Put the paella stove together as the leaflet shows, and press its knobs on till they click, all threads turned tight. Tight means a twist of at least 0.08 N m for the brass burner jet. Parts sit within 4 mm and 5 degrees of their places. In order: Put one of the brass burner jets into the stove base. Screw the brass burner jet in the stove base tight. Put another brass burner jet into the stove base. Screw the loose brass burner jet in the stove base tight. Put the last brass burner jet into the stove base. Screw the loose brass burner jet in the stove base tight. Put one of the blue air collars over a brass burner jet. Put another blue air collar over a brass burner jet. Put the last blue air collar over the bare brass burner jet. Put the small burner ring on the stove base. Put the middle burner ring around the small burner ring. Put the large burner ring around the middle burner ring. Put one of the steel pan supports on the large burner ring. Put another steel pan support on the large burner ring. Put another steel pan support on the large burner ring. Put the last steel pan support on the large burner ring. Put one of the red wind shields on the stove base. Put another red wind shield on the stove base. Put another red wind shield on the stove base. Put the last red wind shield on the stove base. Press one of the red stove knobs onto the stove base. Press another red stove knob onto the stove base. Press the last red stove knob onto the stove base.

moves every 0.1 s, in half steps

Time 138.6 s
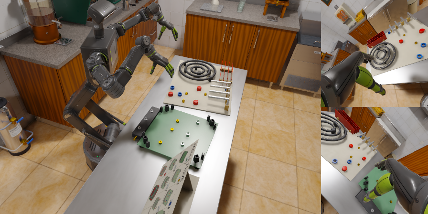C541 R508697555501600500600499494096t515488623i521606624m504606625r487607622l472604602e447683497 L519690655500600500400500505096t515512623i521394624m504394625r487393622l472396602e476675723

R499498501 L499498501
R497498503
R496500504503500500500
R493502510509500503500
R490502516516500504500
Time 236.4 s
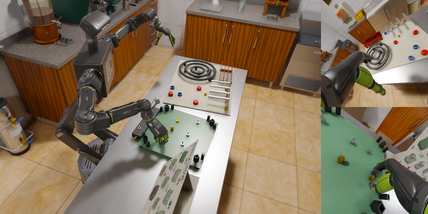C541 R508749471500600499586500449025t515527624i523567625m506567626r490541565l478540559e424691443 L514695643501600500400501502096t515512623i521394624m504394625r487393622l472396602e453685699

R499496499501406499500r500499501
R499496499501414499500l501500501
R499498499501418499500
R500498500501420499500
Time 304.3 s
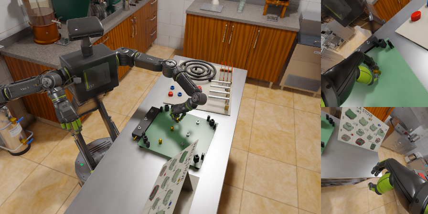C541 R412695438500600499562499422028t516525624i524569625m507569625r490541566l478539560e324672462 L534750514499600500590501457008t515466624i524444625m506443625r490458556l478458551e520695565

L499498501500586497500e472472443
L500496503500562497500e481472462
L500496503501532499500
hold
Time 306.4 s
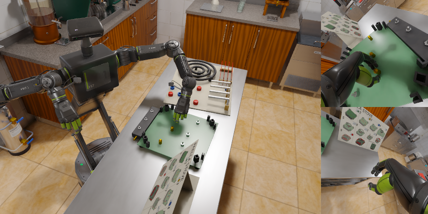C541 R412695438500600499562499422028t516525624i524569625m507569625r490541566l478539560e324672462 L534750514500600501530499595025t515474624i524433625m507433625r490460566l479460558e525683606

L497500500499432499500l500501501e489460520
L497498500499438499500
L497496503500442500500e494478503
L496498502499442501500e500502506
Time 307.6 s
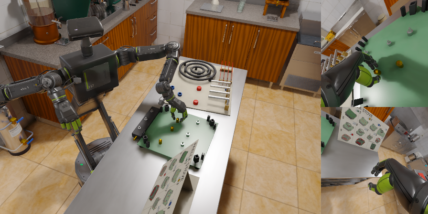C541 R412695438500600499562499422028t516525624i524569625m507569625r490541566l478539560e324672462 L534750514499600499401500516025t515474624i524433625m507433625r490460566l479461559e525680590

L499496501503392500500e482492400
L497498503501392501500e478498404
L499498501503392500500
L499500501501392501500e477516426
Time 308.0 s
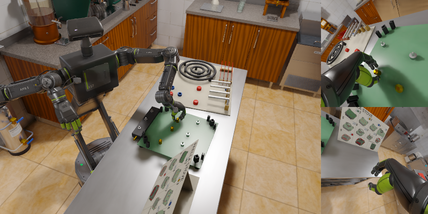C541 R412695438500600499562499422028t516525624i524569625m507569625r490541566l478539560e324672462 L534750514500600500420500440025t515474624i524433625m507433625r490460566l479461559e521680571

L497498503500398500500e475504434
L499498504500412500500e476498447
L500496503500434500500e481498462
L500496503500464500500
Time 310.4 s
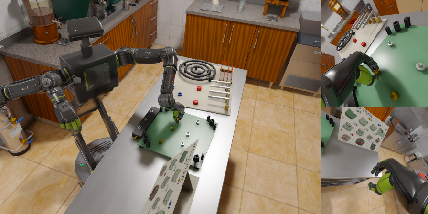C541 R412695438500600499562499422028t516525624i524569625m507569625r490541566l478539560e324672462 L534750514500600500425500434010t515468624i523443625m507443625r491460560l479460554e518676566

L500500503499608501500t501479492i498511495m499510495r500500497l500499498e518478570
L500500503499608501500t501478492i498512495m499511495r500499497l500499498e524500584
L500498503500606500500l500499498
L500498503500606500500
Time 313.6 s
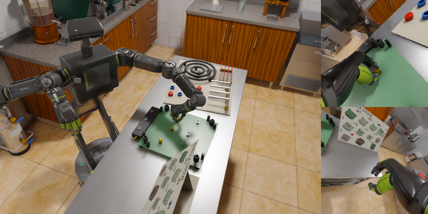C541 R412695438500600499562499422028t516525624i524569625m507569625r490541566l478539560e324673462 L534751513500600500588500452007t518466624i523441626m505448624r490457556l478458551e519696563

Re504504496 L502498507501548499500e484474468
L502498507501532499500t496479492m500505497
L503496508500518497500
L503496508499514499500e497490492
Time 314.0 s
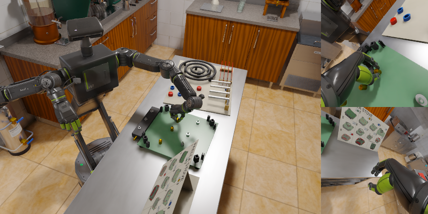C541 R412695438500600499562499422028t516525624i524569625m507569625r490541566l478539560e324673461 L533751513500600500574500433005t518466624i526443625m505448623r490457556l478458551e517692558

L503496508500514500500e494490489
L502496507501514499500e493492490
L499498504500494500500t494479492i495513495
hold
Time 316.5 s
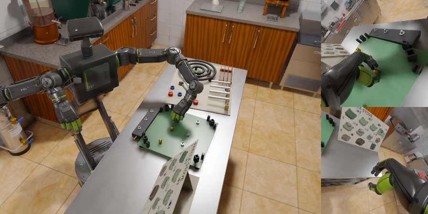C541 R412695438500600499562499422028t516525624i524569625m507569625r490541566l478539560e324673461 L534750514501600500578499563025t515473624i524433625m506434625r490460566l479461559e526690594

hold
Lt500496500i500505500m500504500
hold
Lt500496500i500505500m500504500
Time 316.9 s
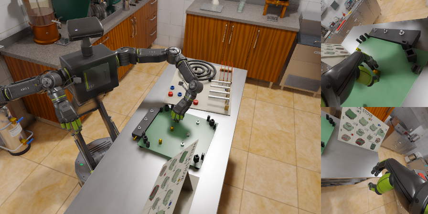C541 R412695438500600499562499422028t516525624i524569625m507569625r490541566l478539560e324673461 L534750514501600500577499563019t515470624i524436625m506437625r490460566l479461559e526690594

Lt500496500i500505500m500504500
Li500505500m500504500
Lt500496500i500505500m500504500
Lt500501500i500502500m501500500
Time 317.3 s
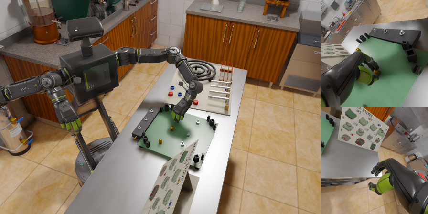C541 R412695438500600499562499422028t516525624i524569625m507569625r490541566l478539560e324673461 L534750514501600500578499563013t515468625i524442626m507440625r490460566l479461559e526690594

L499498501t501491497i499504498m500504498r500500499l500500499
Lt502480492i498509496m499509495r500500497l500500497
Lt502476491i497511496m499511495
L499496501500510500500t501482494i498508497m499508497r500500497l501500497
L499496501500528500500m500508497r500500497
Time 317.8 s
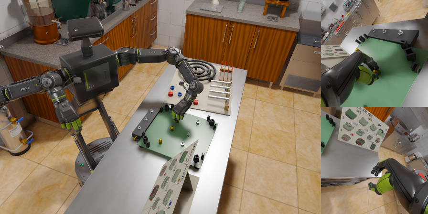C541 R412695438500600499562499422028t516525624i524569625m507569625r490541566l478539560e324673461 L534750514501600500581499559009t516465624i524442625m506441625r490460563l479460556e526690593

L499498501500548500500r500500497l500500498
L497498500500564500500i498509497r500500497l500500498
L497496500501572499500t500481492i498510496m500509495r500500497l500500498e488504417
L497498500501576499500t498478491i498511496m500510495l500499498
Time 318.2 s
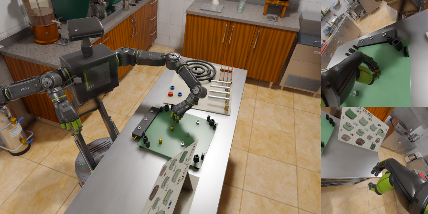C541 R413695438500600499562499422028t516525624i524569625m507569625r490541566l478539560e324673461 L534750514501600500599499515008t520465624i524442625m506442624r491460559l479460553e525692580

L497496503501578499500t497476490i497513495m500510495r500499498l500499498
L496496504503578500500e473500421
L497496506503566500500t494477490i497514494l500499499
L499496507501546499500t492477489i498515494m500507496r499499499l500499499
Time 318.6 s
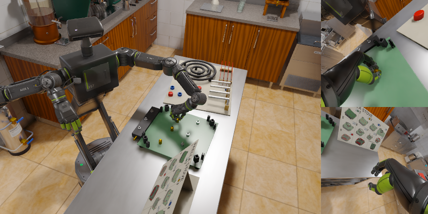C541 R412695438500600499562499422028t516525624i524569625m507569625r490541566l478539560e324673461 L534751513501600500593499464006t523464623i523441625m506445624r491460558l478459552e520692565

L499496507501532499500
L499496507501526499500t489477490m500505497r499499499
L499496507501526499500
L499498504500496500500t487478490r500498499
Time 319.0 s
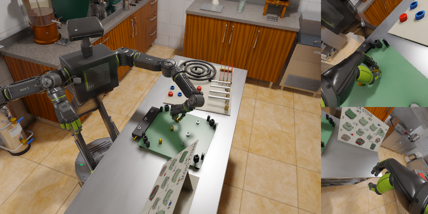C541 R412695438500600499562499422028t516525624i524569625m507569625r490541566l478539560e324673461 L534751513501600500586499449005t524463623i524441625m505446623r490459557l478458551e518692561

hold
Lt485478490
hold
Lt484477489
Lt489484493i498510496m500503498
L499496504t496495499i500503499m500501500
Lt500501500i500499500m500499500
Lt500503500i500497500m500496500
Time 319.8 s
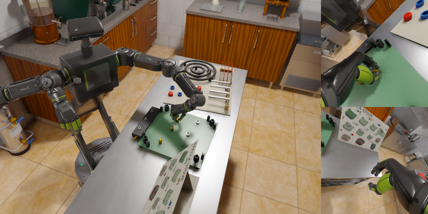C541 R412695438500600499562499422028t516525624i524569625m507569625r490541566l478539560e324673461 L534750513500600500589500455007t524465624i524440625m505446623r490457556l478458551e519693562

L499496504t499505500i500495500m500492500
Lt494509500i500492500m501487501r500501502l500501501
Lt492510501i500494500m501489502r500502506l500502505
Lt494505501m501494502r500501504l500501504
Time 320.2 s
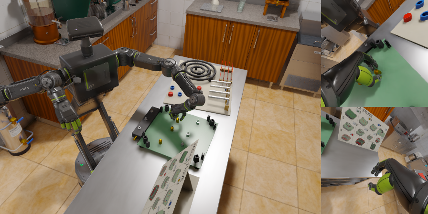C541 R412695438500600499562499422028t516525624i524569625m507569625r490541566l478539560e324673461 L534750514501600500589499455026t519474624i524432625m506434624r490458558l478460553e519692562

Lr500501503l500501503
L500486503t498507500i500492500m500492500r500502503l501502503
L499464507500498500500r500502504l501501503
L502448527501488499500
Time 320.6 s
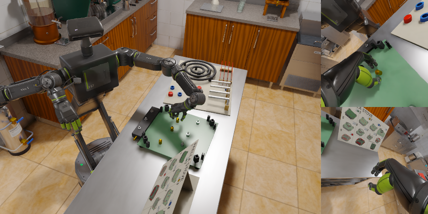C541 R412695438500600499562499422028t516525624i524569625m507569625r490541566l478539560e324673461 L534747514501600500589499455039t515480624i524426625m506426625r490461563l479462557e519691563

L507446556504472498500r500500502l501500502e525470566
L513456585507458498500r500499501l500500502e529472600
L516474604511446497500r500499501e527482620
L516488610513440498500
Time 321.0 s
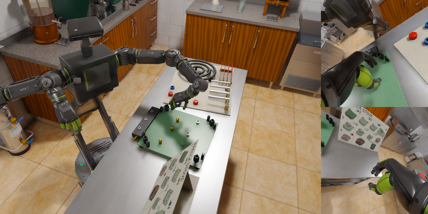C541 R412695438500600499562499422028t516525624i524569625m507569625r490541566l478539560e324673461 L536738530503600505598499482044t515483624i524424625m506424625r490460565l479461560e525685584

L516494607513436501500
L518496606513434504500
L516498604513434504500
L516502607514436505500
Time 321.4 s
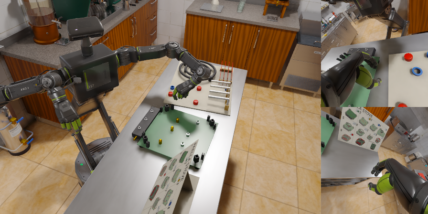C541 R412695438500600499562499422028t516525624i524569625m507569625r490541566l478539560e324673461 L540738553496599515595499530044t515483624i524424625m506424625r490460566l478461560e525687610

L518504609513438507500
L518510603510444507500
L515520594509454505500
L509528572504470504500
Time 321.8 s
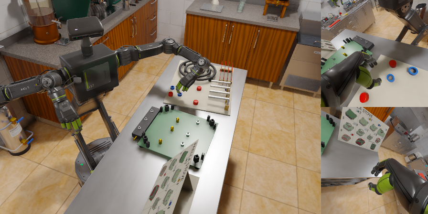C541 R412695439500600499562499422028t516525624i524569625m507569625r490541566l478539560e324673461 L543740575484597518575500566044t515483624i524424625m506424625r490460566l478461560e519692631

L502532541503484503500
L498524517
hold
hold
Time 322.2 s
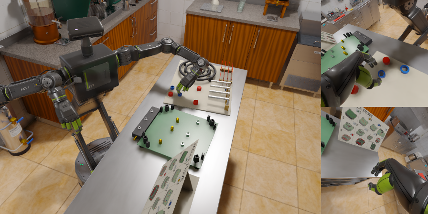C541 R413695438500600499562499422028t516525624i524569625m507569625r490541566l478539560e324673461 L543746581481597518570500572044t515483624i524424625m506424625r490460566l478461560e517694635

hold
hold
hold
hold
L496498499
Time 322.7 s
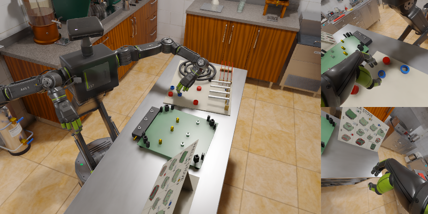C541 R413695438500600499562499422028t516525624i524569625m507569625r490541566l478539560e324673461 L543746581482597518570500571044t515483624i524424625m506424625r490460566l478461560e517694635

hold
L496496499
hold
hold
L499500501
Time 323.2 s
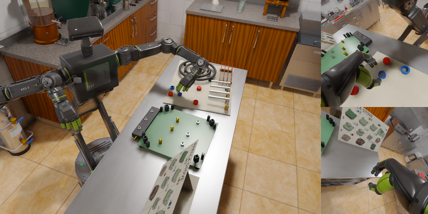C541 R412695438500600499562499422028t516525624i524569625m507569625r490541566l478539560e324673461 L543745581482597518570500571044t515483624i524424625m506424625r490460566l478461560e517694635

L496512504
L494526506499498499500
L492536509
L492538509
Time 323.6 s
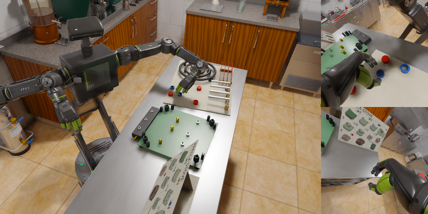C541 R412695438500600499562499422028t516525624i524569625m507569625r490541566l478539560e324673461 L542751582482597518569500572044t515483624i524424625m506424625r490460566l478461560e516695636

L492532509
L493522507
L496510504
hold
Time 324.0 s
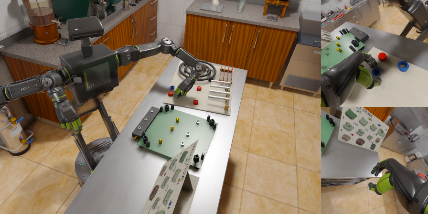C541 R412695438500600499562499422028t516525624i524569625m507569625r490541566l478539560e324673461 L542756583482597518569500572044t515483624i524424625m506424625r490460566l478461560e516695637

hold
Lt500495500i500505500m500504500
hold
Lt500495500i500505500m500504500
Lt500496500i500505500m500504500
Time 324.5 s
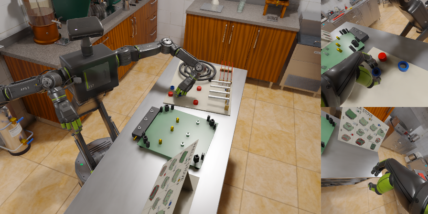C541 R412695438500600499562499422028t516525624i524569625m507569625r490541566l478539560e324673461 L542756583482597518569500572035t515478624i524429625m506428625r490460566l478461560e516695637

Lt500496500i500505500m500504500
Lt500496500i500505500m500504500
Lt500496500i500505500m500504500
Lt500495500i500505500m500504500
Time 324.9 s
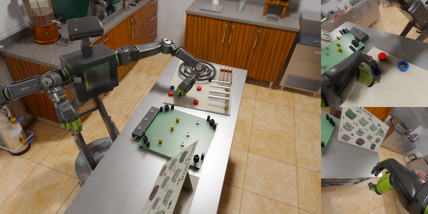C541 R412695438500600499562499422028t516525624i524569625m507569625r490541566l478539560e324673461 L542756583482597518569500572026t515474625i524434626m506432625r490460566l478461560e516695637

Lt500501500i500501500m500504501
Lt500501500m500504501
L497500500t500497499i499503499m501500500
Lt501490498i499505499m500501499r500500499l501500499
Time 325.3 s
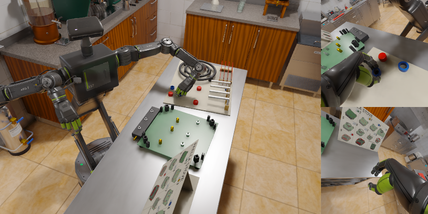C541 R412695438500600499562499422028t516525624i524569625m507569625r490541566l478539560e324673461 L542756583482597517569500572024t515475625i524436626m506436625r490460566l478461560e516695637

Lt501486497i499507498m500502498r500500497l501500497
Lt501485496i499507498m500503498
Lt501487497m500504499r500500497l501500497
Lt501491498i499506498m500502499r500500497l501499497
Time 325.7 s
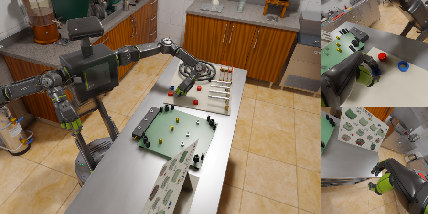C541 R412695438500600499562499422028t516525624i524569625m507569625r490541566l478539560e324673461 L542756583482597518569500572022t515473624i524436626m507435625r490460562l479461556e516695637

hold
Lt502490498m500503499r500500497l500500498
Lt502491498i499506499r500499497l500500498
L500492500
L503478497t501491498l500499498
